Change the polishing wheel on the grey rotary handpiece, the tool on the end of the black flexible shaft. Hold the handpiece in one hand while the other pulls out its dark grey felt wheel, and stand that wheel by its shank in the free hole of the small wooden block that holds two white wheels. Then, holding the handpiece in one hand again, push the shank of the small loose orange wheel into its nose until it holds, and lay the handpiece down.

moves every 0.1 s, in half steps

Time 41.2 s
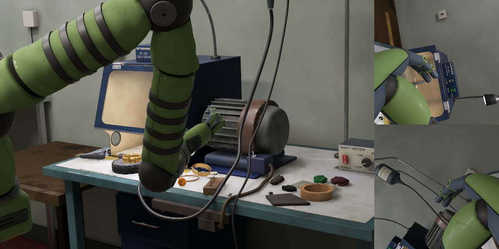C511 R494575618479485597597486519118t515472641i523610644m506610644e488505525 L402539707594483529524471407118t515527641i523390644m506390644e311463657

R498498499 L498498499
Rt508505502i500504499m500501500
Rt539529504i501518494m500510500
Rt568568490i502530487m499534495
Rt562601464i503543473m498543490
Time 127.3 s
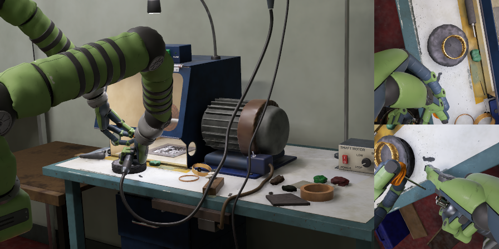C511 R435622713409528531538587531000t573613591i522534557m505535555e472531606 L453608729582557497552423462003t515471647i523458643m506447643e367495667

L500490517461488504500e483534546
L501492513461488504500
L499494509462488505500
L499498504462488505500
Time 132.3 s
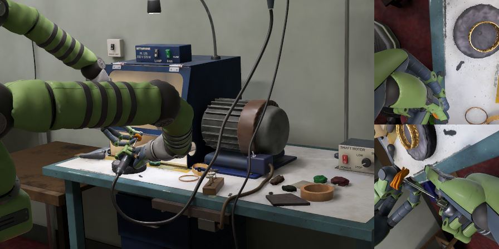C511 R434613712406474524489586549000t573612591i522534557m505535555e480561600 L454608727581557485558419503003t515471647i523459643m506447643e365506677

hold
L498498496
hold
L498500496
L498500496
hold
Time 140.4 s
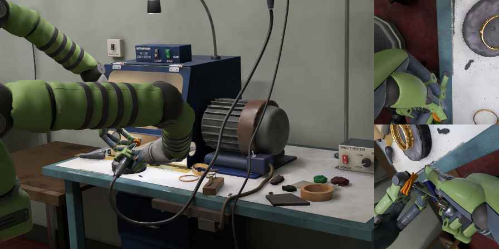C511 R433614711408472528488587548000t573612591i522534557m505535555e481562598 L453612723580557482559420507000t515471646i522461643m506451643e365506677

L496492502502496497500
R501492506503494495500 L496492502502496497500t501488499i499506497
L496494502t500496500i500502499m500501500
R499494502 Lt500501500i500499500m500500499
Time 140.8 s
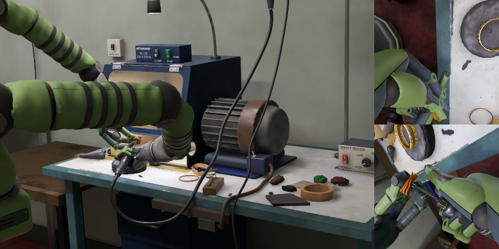C511 R434613712407474525489586549000t573612591i522534557m505535555e480561599 L453610725582556485557418507000t515470646i523461643m506451643e364505677

Lt500502500m500499500
Lt500502500i500498500m500498500
Lt500503500i500497500m500497500
Lt500505500i500493500m500495500
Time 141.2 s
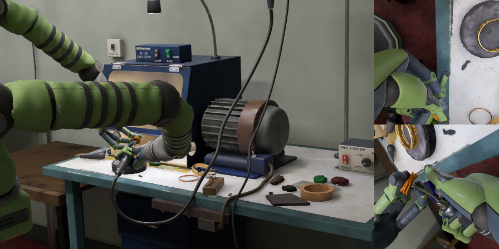C511 R433613712407474524489586549000t573612591i522534557m505535555e480561599 L453610725582556485557418507005t515473646i522459643m506448643e364505677

L497500498t500503500i501485500m500494500
Lt500499500i501482501m500496501
Lt500498500i501482502m500499501
L495502497501500503500i500485503
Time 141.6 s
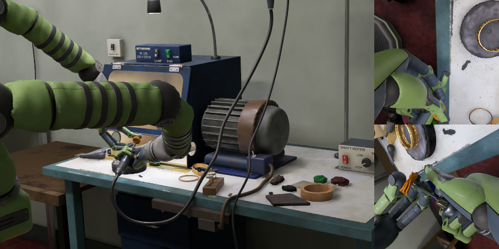C511 R433613712407474525489586549000t573612591i522534557m505535555e480561599 L453610725582556485557418507016t515474646i523443643m506443644e364505677

L497498501504498505500i500497501m500501500
L497496501505494511500i500505501
L498494499507490517500i500507500
L500492500509486526500
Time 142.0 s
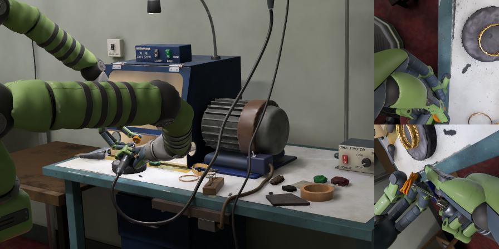C511 R434613713406474524489586549000t573612591i522534557m505535555e480561600 L452610725578561489562422507015t515474646i523443644m506444644e366504675

L500492500511484530500
L503492499511484530500
L501492498510486521500
hold
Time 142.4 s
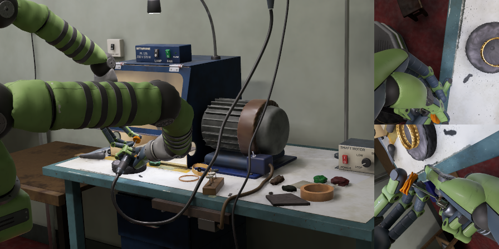C511 R434613712406474524489586549000t573612591i522534557m505535555e480561600 L452610726569572499572431508014t515473646i523444644m506444644e374505668

hold
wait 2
L497498498
L495498497
L493500495
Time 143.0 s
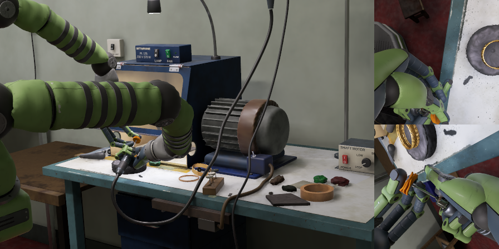C511 R434613712406474524489586549000t573612591i522534557m505535555e480561600 L452610726568573500573432508014t515473646i523444644m506444644e375505666

L495500494
R497496501 L496502495
R499496502 L497504493
L498504492
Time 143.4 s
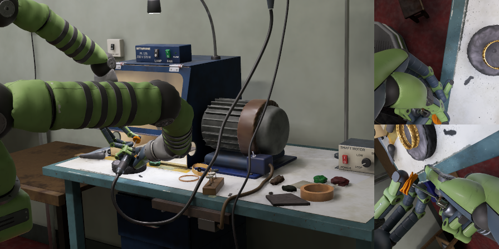C511 R434613713406474524489586549000t573612591i522534557m505535555e480561600 L452610725568573500573432508015t515474646i523444644m506444644e375504666

R499494504 L497506491
L498506489
R501492506 L498508489t498498500
R500492507 L498508489t497497500
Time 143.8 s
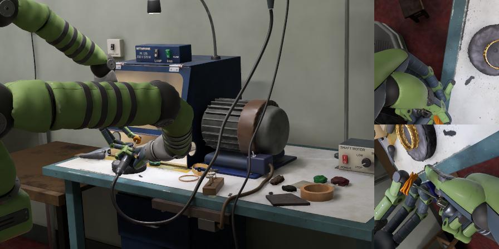C511 R434613713407474525489586549000t573612591i522534557m505535555e480562600 L452611725569573500573432508017t518476647i523444644m506444644e375504666

R500490507 L497510486t496496500
R500490507 L497510483t495495499
R500488507 L497510483t494494499
L498512482t493493499
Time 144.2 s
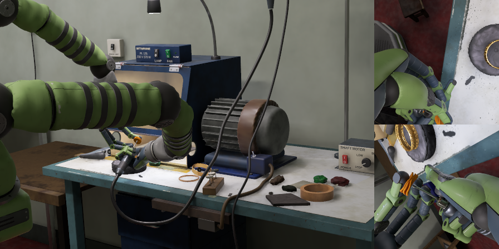C511 R434613713407473526489587549000t573612591i522534557m505535555e480562600 L452611724569573501572431508018t519477647i523444644m506444644e375504666

R502486508 Lt492493499
Lt492492499
Lt491491499
Lt490491499
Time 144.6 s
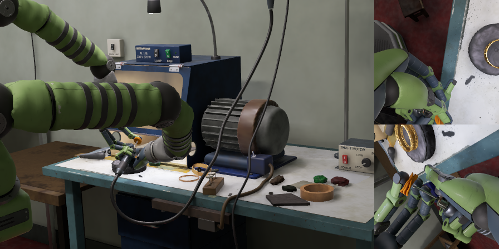C511 R434613713408473527488587548000t573612591i522534557m505535555e480562600 L452611724569572501572431508018t518477647i523444644m506444644e375504665

Lt490490499
Lt490490498
Lt489489498
L496508485t489489498
L497504491t489489498
L497500498
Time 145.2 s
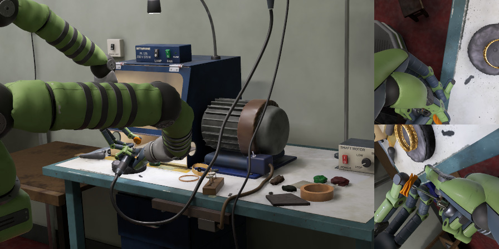C511 R434613713408472527488587548000t573612591i522534557m505535555e480562599 L452611725569573501572431508014t515473646i523444644m506444644e375504666

L498496503t490490498
L500492507
L499490509499502502500
L500490507t494494499
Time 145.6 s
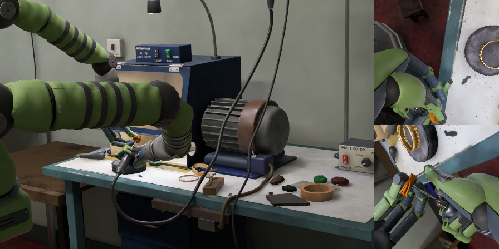C511 R434612714407473526488586549000t573612591i522534557m505535555e479562600 L453609727569573500573432509010t510469646i523444644m506444644e375505667

L502490501t496495499
L503494495t503498500i500505500m500505500
Lt505500500
Li500505500m500500499
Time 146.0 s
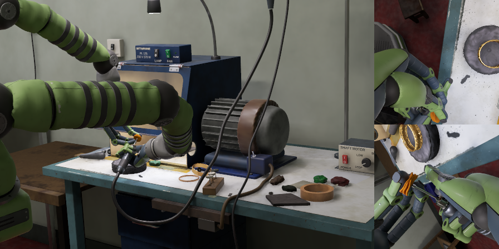C511 R434612714407474525489586549000t573612591i522534557m505535555e479561601 L453608727568573500573432508006t514469646i523449644m506447644e375506667

Li500505500m500498499
Li500505500
L497498498i500505500
Lt500496500i500501499m500501500
Lt500493500i499502498m500502500
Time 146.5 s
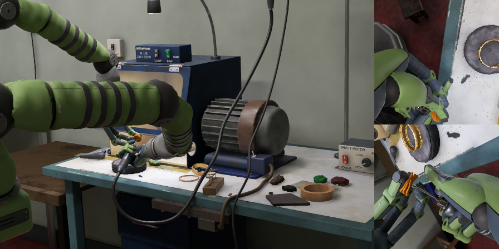C511 R434612714407474524489586549000t573612591i522534557m505535555e479561601 L453608727568573500573432508005t515469646i523453644m506445643e375506667

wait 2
L497496501
L498494503
L499492504m500501499
L500490507
